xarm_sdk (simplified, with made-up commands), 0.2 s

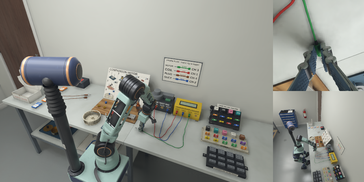R 381 -70 23, 4 22 -98, -98 18 0, 12. Base. Camera -459 -379 909, 79 32 -53, 38 -92 0
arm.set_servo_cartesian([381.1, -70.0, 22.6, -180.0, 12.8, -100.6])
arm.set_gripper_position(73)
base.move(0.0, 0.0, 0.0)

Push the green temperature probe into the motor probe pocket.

arm.set_servo_cartesian([383.6, -70.0, 35.6, -179.9, 12.8, -101.1])
arm.set_gripper_position(0)
